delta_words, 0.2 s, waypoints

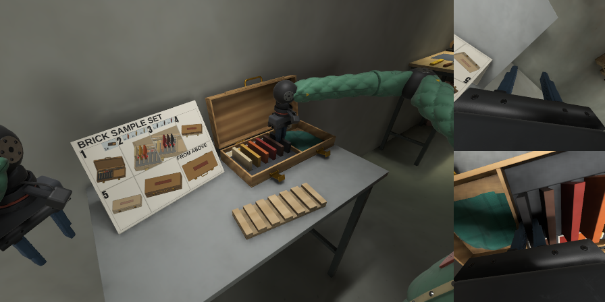R 203 510 819, 0 100 0, -84 0 -55, 14. L -340 364 248, 0 100 0, -38 0 -93, 48. Camera 577, -3 56 83, 100 5 0

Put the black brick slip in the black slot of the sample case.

R right 0 tipaway 0 open 10 L right 0
